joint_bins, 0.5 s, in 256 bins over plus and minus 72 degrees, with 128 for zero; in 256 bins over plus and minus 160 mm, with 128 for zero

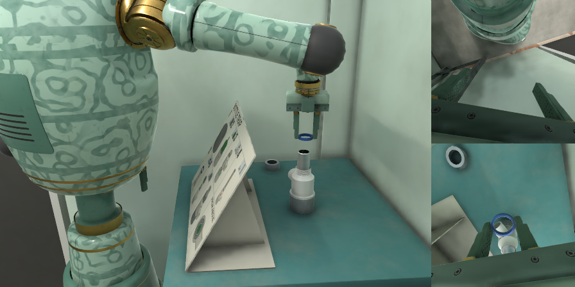R joints 47 74 -59 101 -133 95 -24, 394 -438 178, 1 0 -100, 35 -94 1, 39. L joints -18 -1 -31 111 28 -115 67, 203 77 -4, 0 -1 -100, 0 100 -1, 110. Torso joints 453. Base. Camera -561 -718 537, 80 48 -36, 50 -86 -4

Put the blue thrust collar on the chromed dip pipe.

115 163 125 155 149 101 106 68 128 128 128 128 128 128 128 255 128 128 128 128
